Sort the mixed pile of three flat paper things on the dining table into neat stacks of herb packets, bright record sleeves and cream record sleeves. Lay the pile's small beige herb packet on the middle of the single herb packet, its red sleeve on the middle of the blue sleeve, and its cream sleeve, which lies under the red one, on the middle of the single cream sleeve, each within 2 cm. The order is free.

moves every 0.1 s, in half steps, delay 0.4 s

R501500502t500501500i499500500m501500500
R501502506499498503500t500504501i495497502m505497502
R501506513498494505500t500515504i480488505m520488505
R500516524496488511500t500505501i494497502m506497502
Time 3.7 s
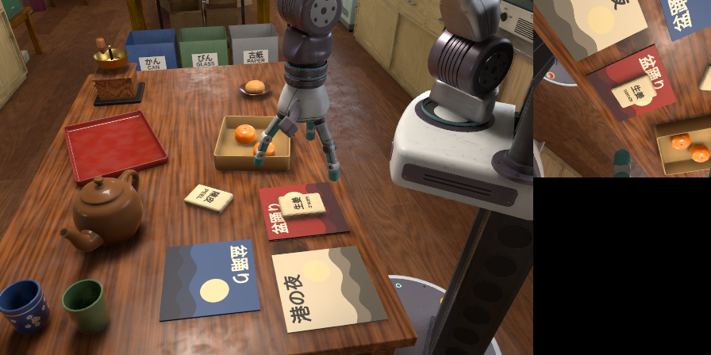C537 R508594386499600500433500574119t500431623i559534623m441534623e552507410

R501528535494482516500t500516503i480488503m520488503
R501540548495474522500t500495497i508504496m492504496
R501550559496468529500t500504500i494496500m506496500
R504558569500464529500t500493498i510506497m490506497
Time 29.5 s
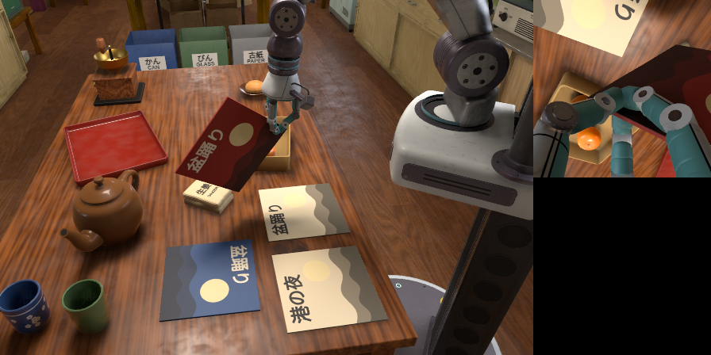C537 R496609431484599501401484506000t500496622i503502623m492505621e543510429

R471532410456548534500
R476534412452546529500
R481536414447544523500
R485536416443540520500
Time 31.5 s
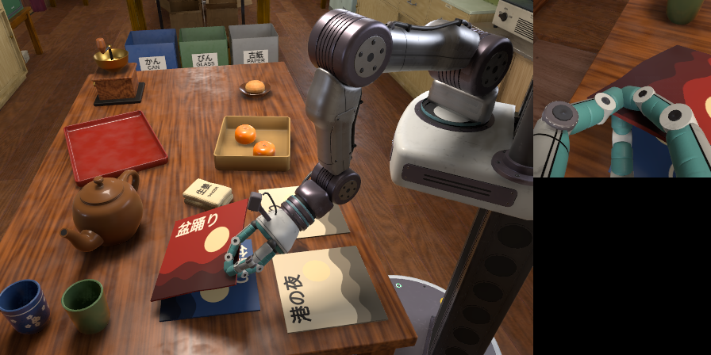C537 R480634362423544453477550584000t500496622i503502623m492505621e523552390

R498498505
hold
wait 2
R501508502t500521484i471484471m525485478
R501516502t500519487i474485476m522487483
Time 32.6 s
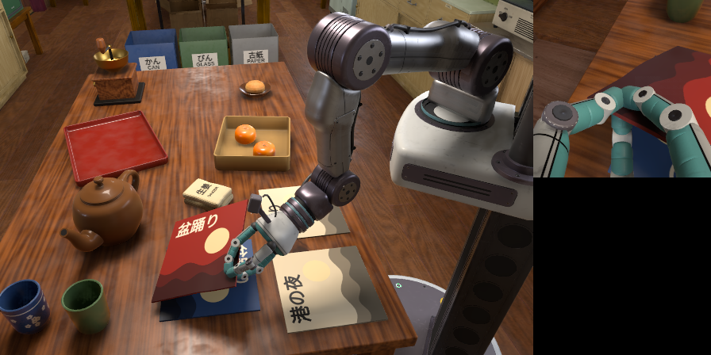C537 R479637362423544453478550584000t500496622i504502623m492505621e523555390

R507532506512500479500m515491490
R507526506514500478500
R505524506514500478500i482489486
R505524506512500479500t500512492m515491490
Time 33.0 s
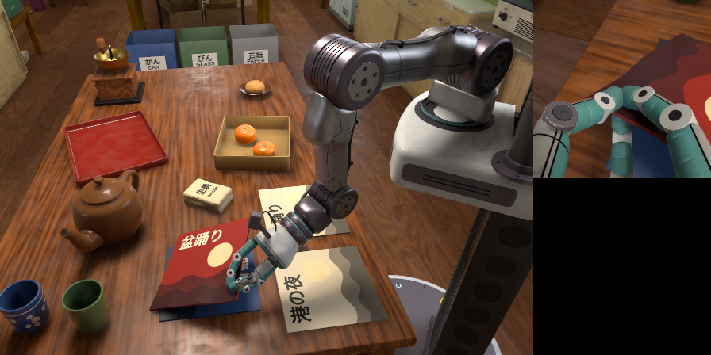C537 R480645362426549454479548585000t500495622i504502623m492505621e522560389

R504522505512500479500t500512493
R502516504510500484500
R502512504506500489500
hold
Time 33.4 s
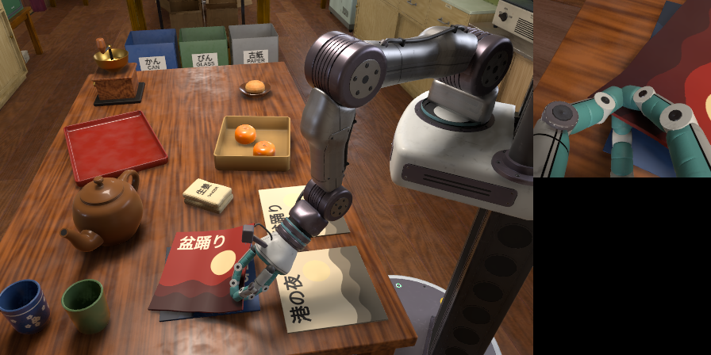C537 R481651362434563459486543589000t500495622i504502623m491505622e522558389

Ri482490486
hold
hold
R493496499505500491500t500507495i486492490m515491490
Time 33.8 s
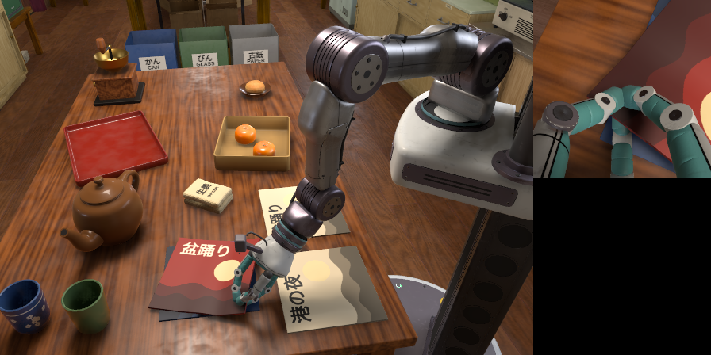C537 R482654363440571463490539592002t500496622i504502623m488507624e523557389

R487492495509500482500t500490501i503502498m501500497
R481488491513500476500t500473502i524514501m483510499
R481486491515500475500t500470502i529517501m477513500
R486488493515500475500t500472500i533519500m476514499
R496496495516500473500i518510499m487508499
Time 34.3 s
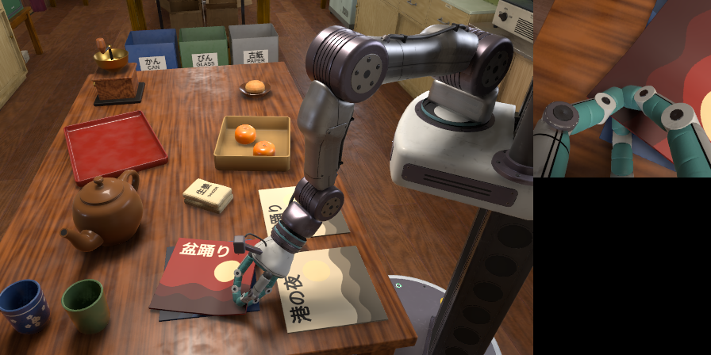C537 R481654362443574465491537592003t500495622i504502623m488507624e523555389

R505502496516498473500i507504499m495503499
R511504495515498475500t500498500
R521504497508496485500
R528500498504496494500
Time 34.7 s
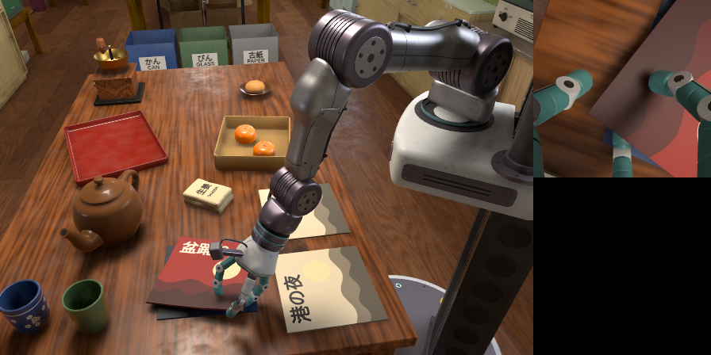C537 R478652361457586473497528596062t500464624i532519624m467519623e524551390

R529490500500496500500
R526478499500496500500
R522464501
R518454500500498500500
